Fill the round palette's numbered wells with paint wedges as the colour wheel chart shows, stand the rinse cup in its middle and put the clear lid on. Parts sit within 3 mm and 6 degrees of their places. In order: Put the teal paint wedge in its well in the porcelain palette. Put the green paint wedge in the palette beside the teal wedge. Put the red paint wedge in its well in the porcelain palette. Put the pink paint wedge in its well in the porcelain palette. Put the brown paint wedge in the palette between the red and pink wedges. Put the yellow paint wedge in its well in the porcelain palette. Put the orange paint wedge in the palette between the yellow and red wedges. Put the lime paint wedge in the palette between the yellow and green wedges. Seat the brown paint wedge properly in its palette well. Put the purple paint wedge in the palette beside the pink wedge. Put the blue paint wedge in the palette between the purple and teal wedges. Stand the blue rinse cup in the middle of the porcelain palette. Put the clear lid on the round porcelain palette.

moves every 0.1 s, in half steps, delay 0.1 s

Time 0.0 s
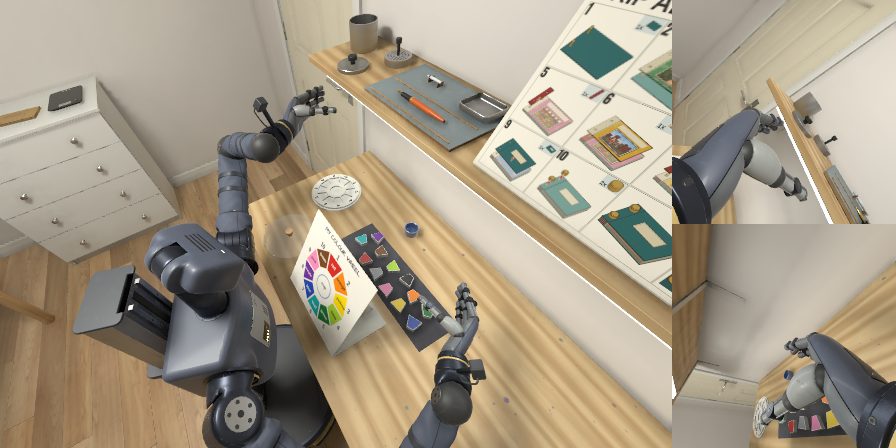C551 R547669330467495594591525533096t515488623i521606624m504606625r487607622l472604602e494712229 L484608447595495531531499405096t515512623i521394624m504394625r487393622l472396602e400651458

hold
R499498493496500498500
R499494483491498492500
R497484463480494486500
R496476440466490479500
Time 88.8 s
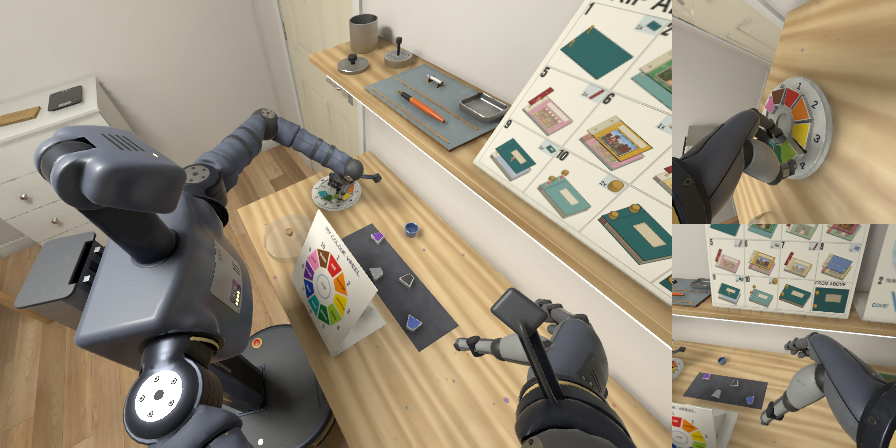C551 R544598286481582554594500534096t515488623i521606624m504606625r487607622l472604602e492620216 L482719462464592484510487401017t515475624i515430625m506455563r490456556l478458551e433631460

L498502510
L500502506510500499500e509494498
L500504497518500500500
L502504493523500502500
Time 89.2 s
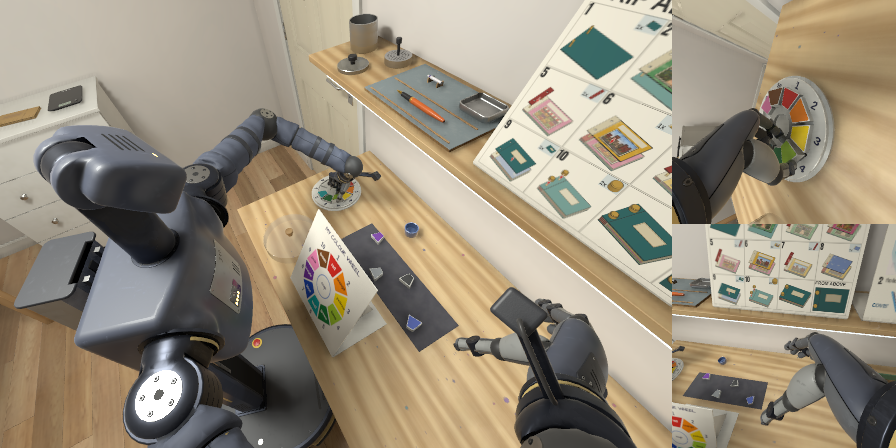C551 R544598286481582554594500534096t515488623i521606624m504606625r487607622l472604602e492620216 L482720464465592485510488401018t515476624i515431625m506455563r490456556l478458551e434631460

L502506493523500502500
L500504494514500501500
hold
hold
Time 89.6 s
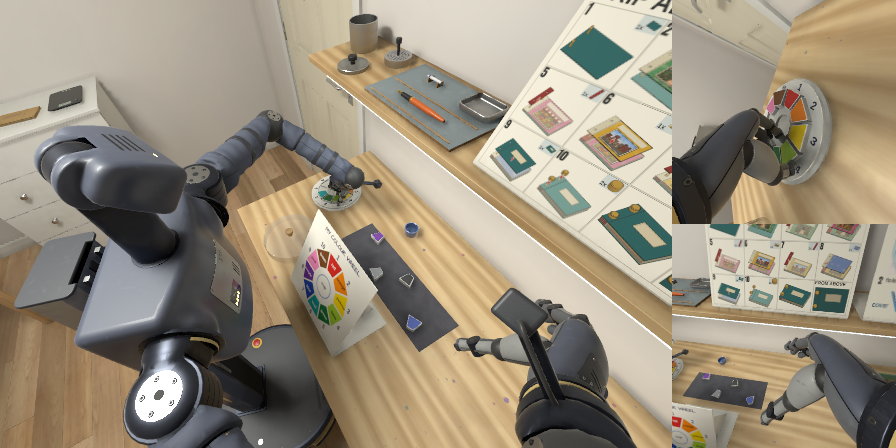C551 R544598286481582554594500534096t515488623i521606624m504606625r487607622l472604602e492620216 L482721463464593496510500401018t515475624i515430625m506455563r490456556l478458551e437632458

Lt501491498i501509498
L500498500t500497500i500503500
Lt500501500i500499500
Lt500502500i500498500
Lt500503500i500497500
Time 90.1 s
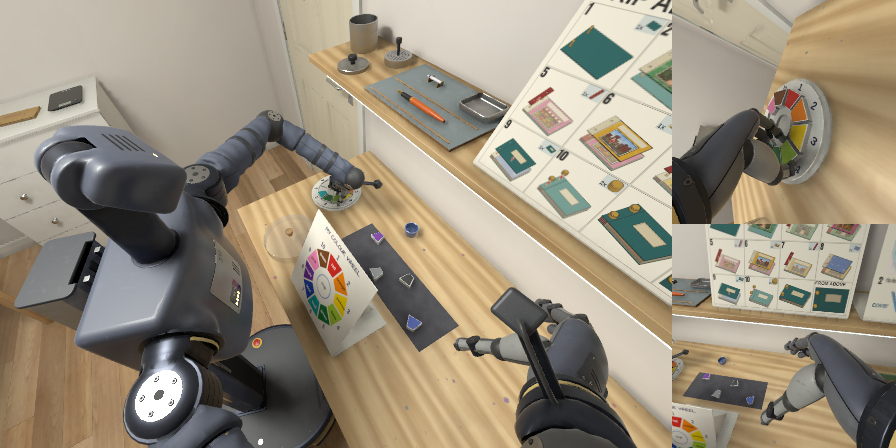C551 R544598286481582554594500534096t515488623i521606624m504606625r487607622l472604602e492620216 L482721463464593496510500401020t515477624i515429626m506455563r490456556l478458551e437632458

L498496501t500504500i500496500
L500490500t500506500i500494500m500501505r500502504l500502503
L501482502501502502500m500500506r500501503l500501503
L502472511500510503500m500500506r500502507l501502506
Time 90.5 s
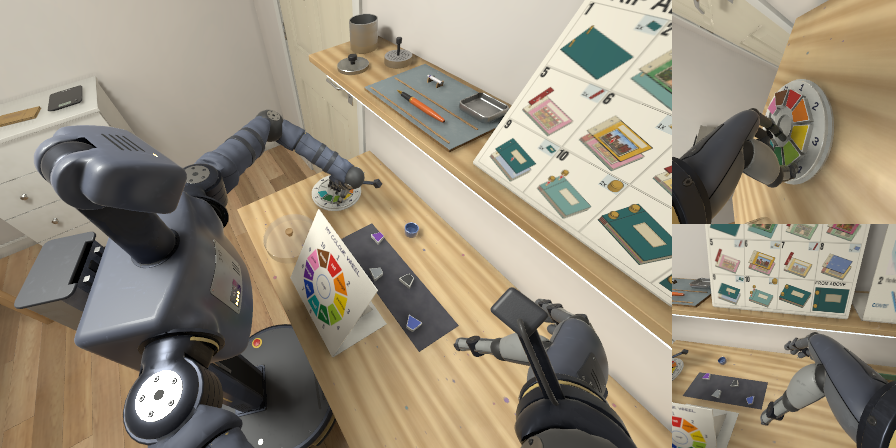C551 R544598286481582554594500534096t515488623i521606624m504606625r487607622l472604602e492620216 L482720463463593496510500401027t515482624i515423626m506456566r490458558l478459552e436631459

L506464526501520504500t500502500m500500506r500501504l501501504
L513470552501540507500r500500504l500500503
L519482578500558513500m500500503r500500502l500500502
L521498590502566514500r500500502
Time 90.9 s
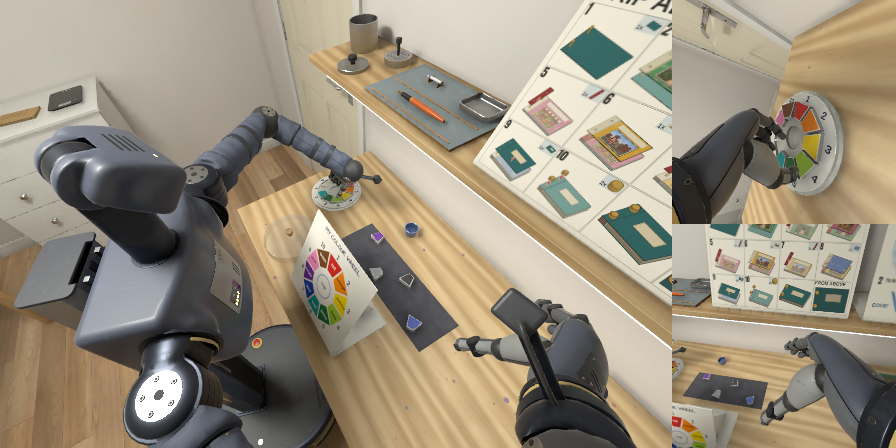C551 R544598286481582554594500534096t515488623i521606624m504606625r487607622l472604602e492620216 L484714469460592503494501400030t514484624i515422625m506456573r490459563l478460557e433629460

L520510585505564512500e480492507
L513514565505550509500r500501502l500500501
L510510539504532505500
L504506517503516500500
